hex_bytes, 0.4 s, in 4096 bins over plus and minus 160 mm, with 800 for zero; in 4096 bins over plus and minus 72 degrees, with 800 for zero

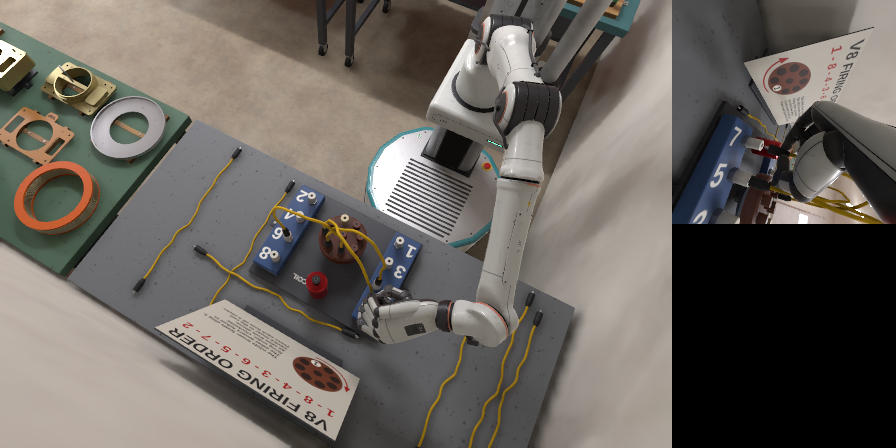R 76 992 200, -48 59 65, -81 -1 -59, 0, tips 24 51 154, 26 80 157, 9 64 89, -15 61 79, -31 60 72. Base. Camera 1129, -1 93 37, 100 1 0

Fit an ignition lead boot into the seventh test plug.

7FF85989B800800800FFF800800800800800800800800800800800800800800800800800800
